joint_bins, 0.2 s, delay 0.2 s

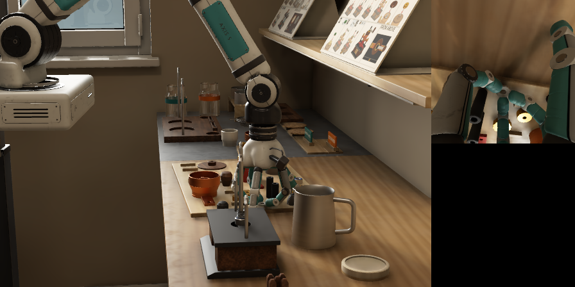R joints 11 45 104 0 31 -157, 573 -98 15, 0 0 -100, -83 56 0, 16, tips 0 -16 132, 98 -32 140, 10 13 132, -10 13 132, -104 -34 137. Torso joints 722. Base. Camera 471 -1559 488, 0 97 -22, 100 0 -1

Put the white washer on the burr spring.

135 108 131 128 145 132 1 128 128 128 128 128 128 128 128 128 128 128 128 128 128 128 128 128 128 128
